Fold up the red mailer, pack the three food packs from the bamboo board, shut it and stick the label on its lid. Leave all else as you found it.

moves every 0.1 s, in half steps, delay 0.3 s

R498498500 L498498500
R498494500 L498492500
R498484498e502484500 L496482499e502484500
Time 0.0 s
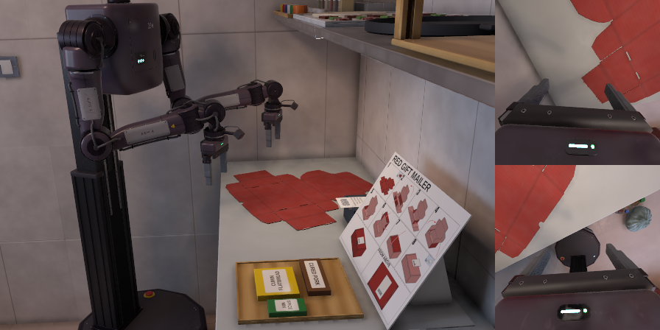C519 R472634615500600500466500406110e385596594 L523638724499600500467500406110e435595704

R496476497e502474502 L496474497e502474500
R496480499e500476502 L496480497e502476500
R496492499
L498498500
hold
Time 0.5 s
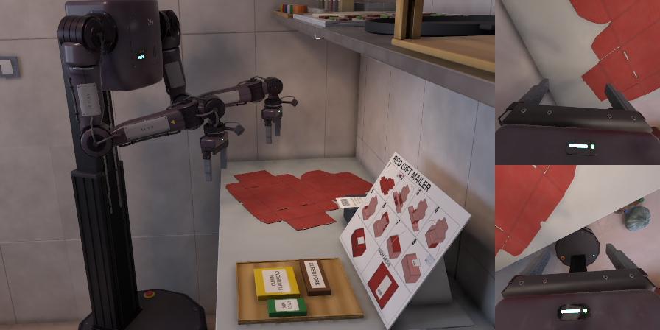C519 R472630615500600500466500406110e385592594 L523634724499600500466500406110e435591704

hold
hold
hold
hold
R515508476501494496460 L483504461501494496460
R535518452499488494460 L468512425499488494460
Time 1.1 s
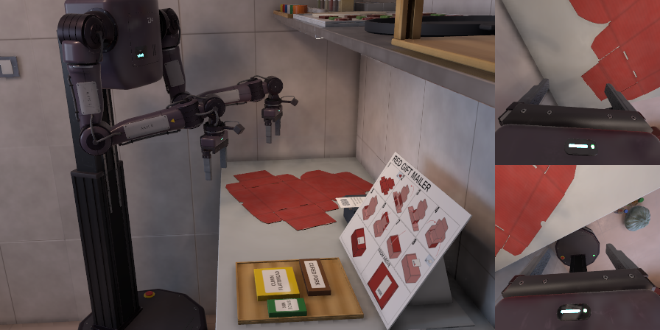C519 R472630615500600500466500406110e385592594 L523634724499600500466500406110e435590704

R540522443499484494460 L463514410499484494460e446506497
R540522445499484492500 L463514412499484492500e451502508
R539520447499486492460 L463516416499486494500
R539520447499486492460 L465516417497486494460
R539520447499484492460 L465516415497486492460
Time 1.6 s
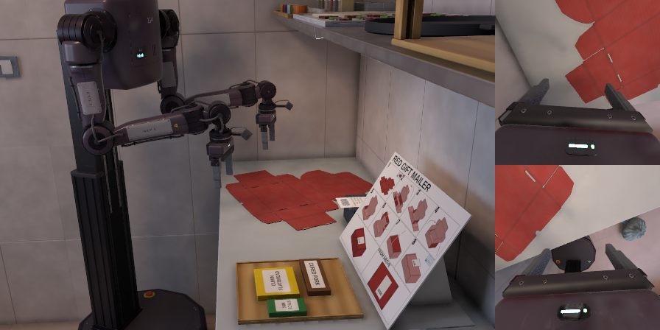C519 R480634605504600500475501403101e388592595 L517636709504600500476501403103e426592702

R539520447497484494460 L463516414499484494460
R539522447497486494460 L463516414499484494460
R540520445499486492464 L465514415499486494461
R540520445499486492500 L465514415497486494500
R537518450499486492500 L468514421497486494500
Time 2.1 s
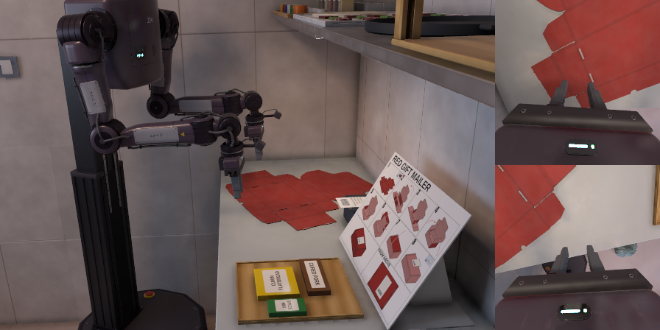C519 R493641589511599499491500400022e396591594 L506642683511599500492501400024e414591707

R522510471 L478510453499492496500
L492502485
hold
L498498502
hold
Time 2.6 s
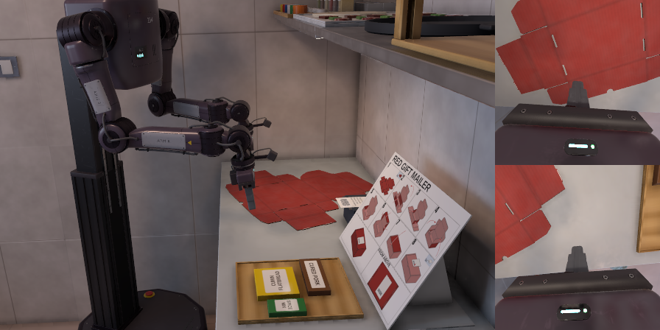C519 R501645579516599501501501400000e402589592 L500645667516599501501501400000e415590711

hold
L498498500
R496498499 L498496500
R496498499
hold
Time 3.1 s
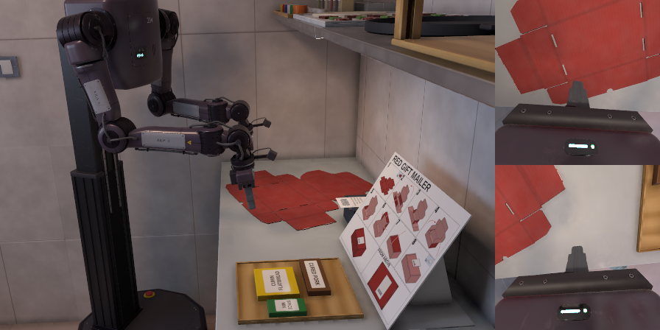C519 R501645579516599500500500400000e402589592 L500645667516599500501500400000e414590711

hold
B501499504
B504495516
B508490532
B512486546
B516483557
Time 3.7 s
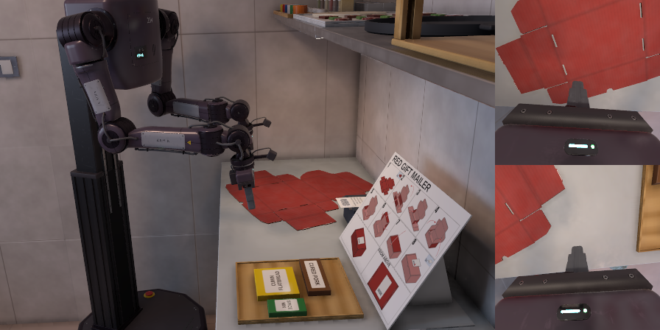C519 R501645580516599500501500400000e404589591 L500645668516599500502500400000e414590710

B518482564
B518481567
B517482564
B515484556
B511487544
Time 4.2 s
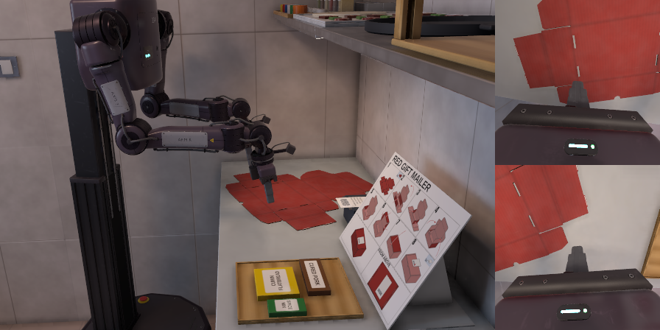C519 R517645592515599503519500402000e418589586 L500645678515599503520500402000e408591705

B507491530
B504496514
hold
hold
hold
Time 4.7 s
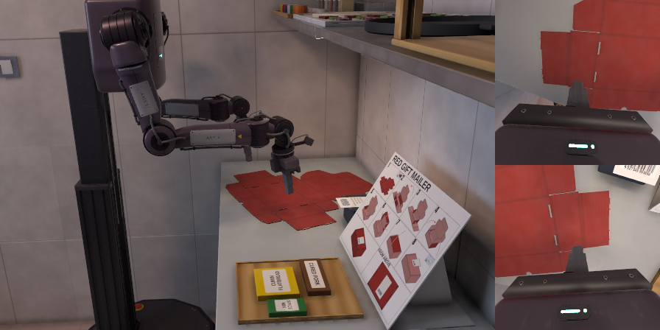C519 R531645608514599506538500407000e435589584 L498645689514599506538500408000e402590699

hold
hold
E499500
E486499
E459496
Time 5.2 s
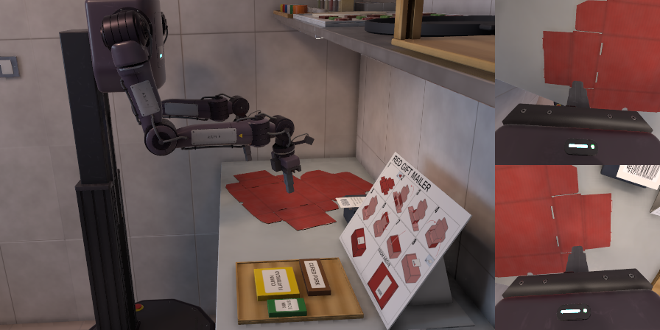C519 R531645609514599506538500408000e435589584 L497645690514599506539500408000e402590699

E426493
E398490
E384489
E389489
E411491
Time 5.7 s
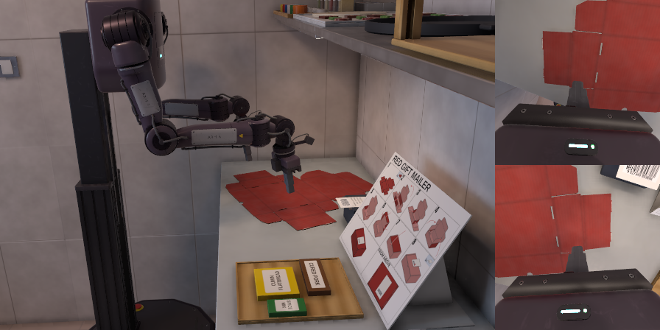C519 R531645609514599506538500408000e436589584 L498645690514599506539500408000e402590699

E445495
hold
hold
hold
hold
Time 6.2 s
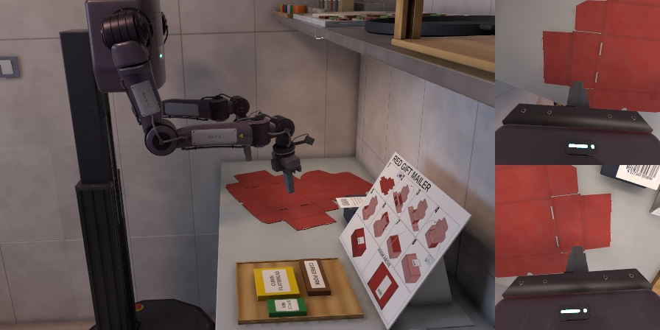C519 R532645609514599506538500408000e436589584 L498645690514599506539500408000e402590699

hold
hold
R498538500496500509500 L498540500496500509500
R500578502491498518500 L498580502493500518500
R502584502491498518500 L500586500491500518500
R502570502493500516500 L500572498493500516500
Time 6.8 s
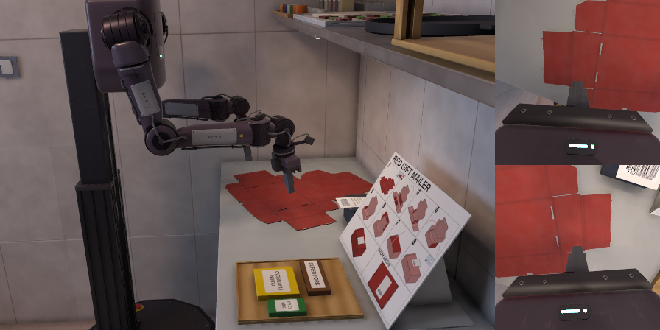C519 R531646609514599506538500408000e436589584 L498646690514599506539500408000e402590699

R496552501 L495554497
R494534501 L494538501
R490518500500502500500 L494518501
R487504498500504500500 L499506504500504500500
R475504499500510500500 L504506511500510502500
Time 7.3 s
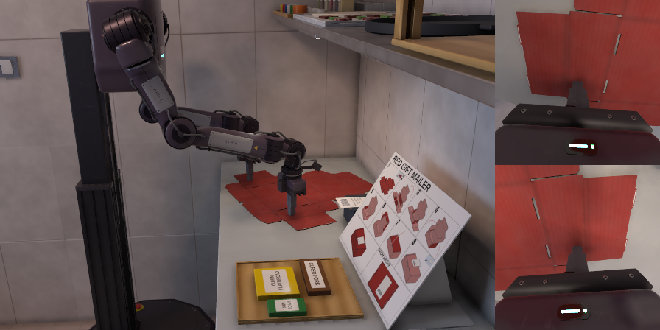C519 R532666609500600500539500408000e448585585 L498667690500600500539500408000e410591686

R461504498500516500500 L510506518500516500500
R445504499500522502500 L515506524500522500500
R435504501500526502500 L517506525502526500500
R434504505500526500500 L520506527502528498500
R438506506498526500500 L519506525500526498500
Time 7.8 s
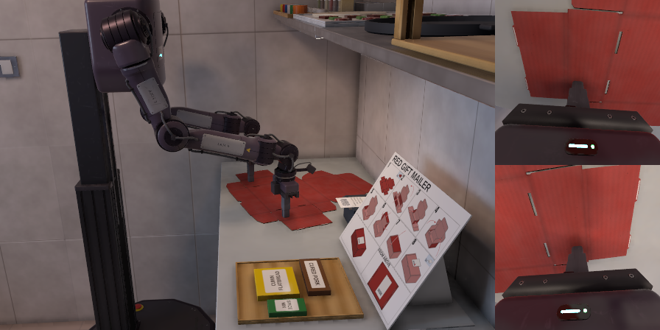C519 R524666609501600500527500404000e440588584 L500667693500600499527500404000e413591687

R448504506498522502500 L516506519500520500500
R460504504500516502500 L513506514502516500500
R476504503
L501506506
hold
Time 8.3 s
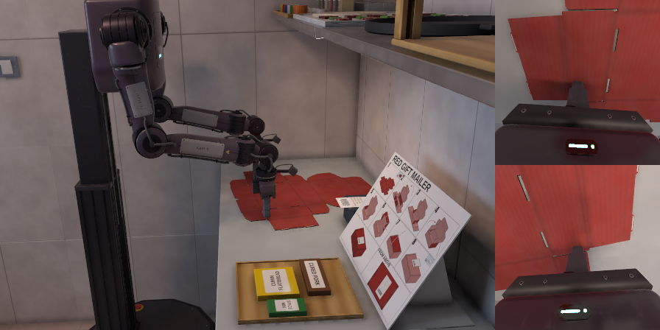C519 R511666610501600500506500400000e426591583 L504667697500600500506500400000e417591689

hold
R489506498498504502500 L501508504500502498500
R482508500498506502500 L501508504500506500500
R469508500500508502500 L501508504502508500500
R459508500500510502500 L501508504502510500500
R457508498500512502500 L498508502500512500500
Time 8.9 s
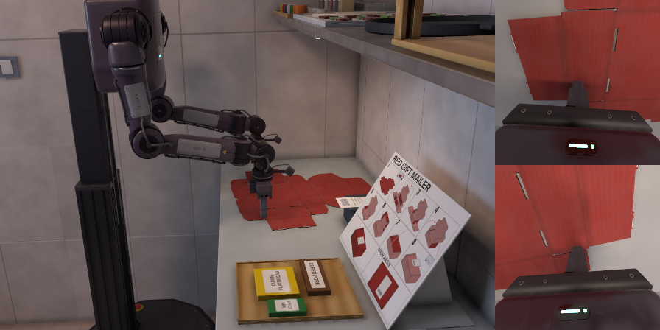C519 R509666610501600500504500400000e426591582 L505667698500600499505499400000e417591689

R459508500498512502500 L498508502500512500500
R469508500498508502500 L498508502500508500500
R480508500 L498508502500506500500
R485508499500502502500
hold
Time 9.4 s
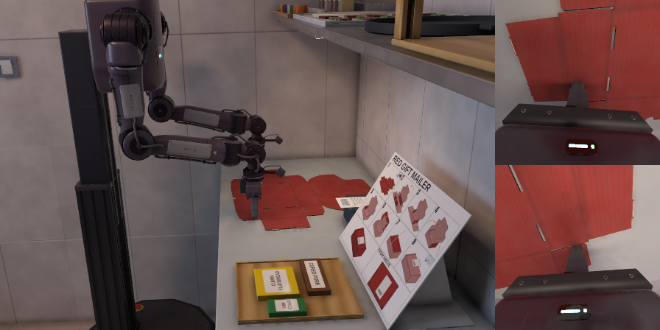C519 R501666610501600500493500400000e417592581 L505667698500600500494500400000e418591690

hold
R492488500 L498488500
R491470496498498502500 L493470504502498500500
R498470482500490500500 L468470513502490498500
R497486466500482500500 L437486523500482498500
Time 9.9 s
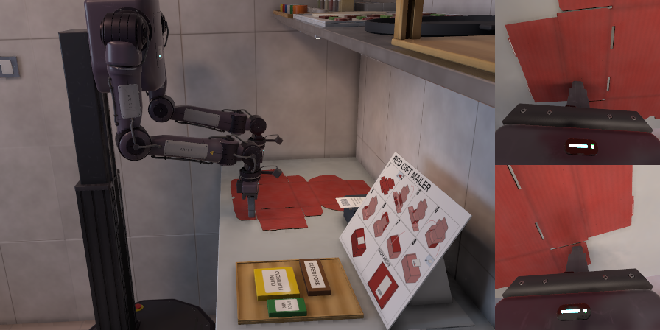C519 R500666611501600500492500400000e416592581 L505667698500600499492499400000e418591690

R498494458500478500500 L426494525500478500500
R498498460500480500500 L429500522500480500500
R491516477500488500500 L451516512500488500500
R487532495 L474530503
R490526502 L489528498
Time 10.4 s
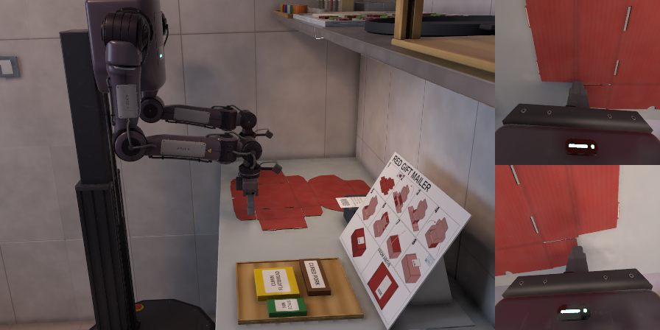C519 R499662604500600500504500400000e414591578 L494662702500600500504500400000e406591689

R496512503 L497514496
R498504509 L500504490
R496498513 L499498484
R496482511 L497482486
R498466511 L500466490
